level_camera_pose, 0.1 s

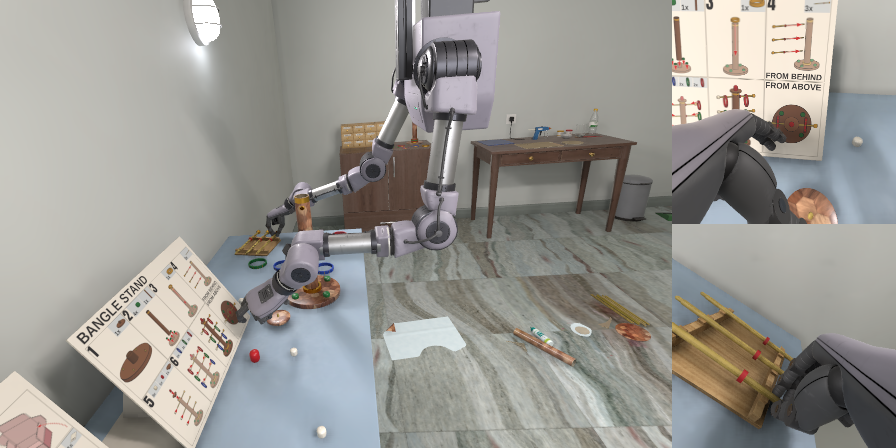R -303 589 1457, -17 99 4, -96 -17 23, 3, tips 15 39 124, 21 56 125, 5 56 125, -12 41 59, -27 37 54. L -231 550 836, -11 83 54, 94 -10 33, 96, tips 15 12 123, 26 -106 124, 5 -106 125, -11 -40 66, -27 -38 59. Base. Camera 1380, -3 36 93, 100 7 0
R424647614483599504404483523003t500500500i500500500m500500500r500500500l500500500 L442638459489583554594490533096t500500500i500500500m500500500r500500500l500500500 B500500500

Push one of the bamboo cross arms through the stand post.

R424647614483599504404483523000t502516494i499491497m500493497r500501499l500501499 Lt500496501i500503501m500501500r500500499
